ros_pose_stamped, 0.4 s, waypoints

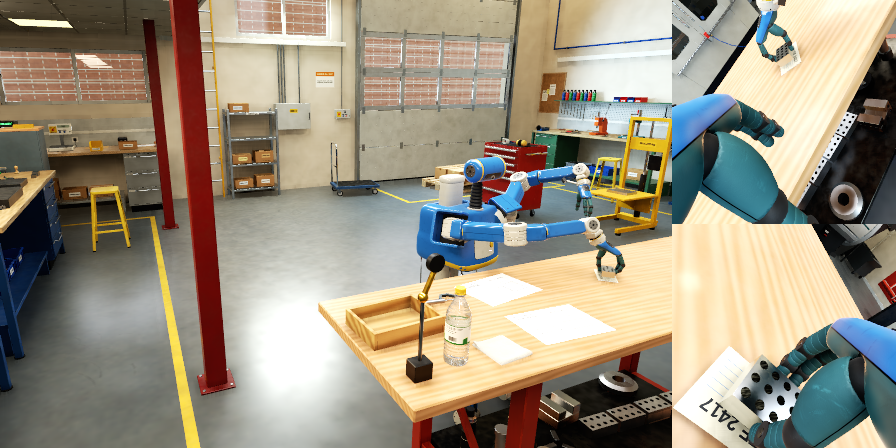R 667 140 33, 1 0 -100, 85 52 1, 44, tips 16 16 124, 22 75 125, 5 74 125. L 353 509 174, 0 0 -100, -77 64 0, 96, tips 15 12 123, 21 -106 124, 4 -106 125. Base. Camera 1472 -1965 798, -77 58 -28, 60 80 0
right_pose: {position: {x: 0.6666, y: 0.1402, z: 0.0330}, orientation: {x: 0.490, y: 0.872, z: 0.004, w: 0.003}}
right_gripper: {position: 0.0440}
right_thumb: {thumb_x: 0.0161, thumb_y: 0.0155, thumb_z: 0.1243}
right_index: {index_x: 0.0218, index_y: 0.0746, index_z: 0.1253}
right_middle: {middle_x: 0.0047, middle_y: 0.0744, middle_z: 0.1252}
left_pose: {position: {x: 0.3530, y: 0.5095, z: 0.1741}, orientation: {x: -0.422, y: 0.907, z: -0.001, w: 0.000}}
left_gripper: {position: 0.0960}
left_thumb: {thumb_x: 0.0152, thumb_y: 0.0120, thumb_z: 0.1231}
left_index: {index_x: 0.0212, index_y: -0.1057, index_z: 0.1242}
left_middle: {middle_x: 0.0041, middle_y: -0.1062, middle_z: 0.1253}
base: {forward: 0.0000, left: 0.0000, turn_left: 0.000}

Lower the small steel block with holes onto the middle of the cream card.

right_pose: {position: {x: 0.6654, y: 0.1381, z: 0.0354}, orientation: {x: 0.490, y: 0.872, z: 0.004, w: 0.004}}
right_gripper: {position: 0.0290}
right_thumb: {thumb_x: 0.0181, thumb_y: 0.0434, thumb_z: 0.1174}
right_index: {index_x: 0.0208, index_y: 0.0554, index_z: 0.1203}
right_middle: {middle_x: 0.0048, middle_y: 0.0634, middle_z: 0.1221}
left_pose: {position: {x: 0.3525, y: 0.5093, z: 0.1743}, orientation: {x: -0.422, y: 0.907, z: -0.001, w: 0.000}}
base: {forward: 0.0001, left: 0.0000, turn_left: 0.000}
